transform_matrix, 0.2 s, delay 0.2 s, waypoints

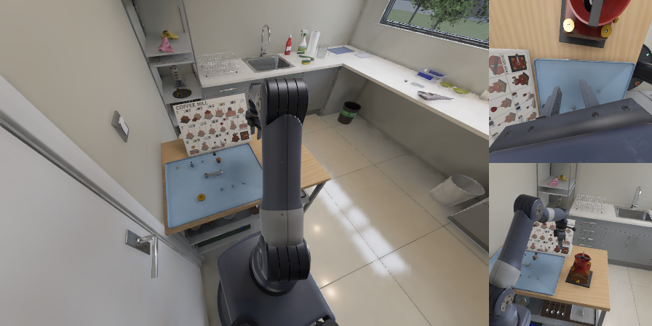R 586 -170 209, 3 -2 -100, -96 -29 -2, 38. Base. Camera 13 124 748, 60 -24 -76, -38 -93 0
matrix: 0.285 -0.958 0.028 0.586 -0.958 -0.286 -0.020 -0.170 0.027 -0.021 -0.999 0.209; gripper: 0.038
base: 0.000 0.000 0.000

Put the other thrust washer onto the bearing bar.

matrix: 0.552 -0.832 0.053 0.617 -0.832 -0.554 -0.022 -0.060 0.048 -0.032 -0.998 0.170
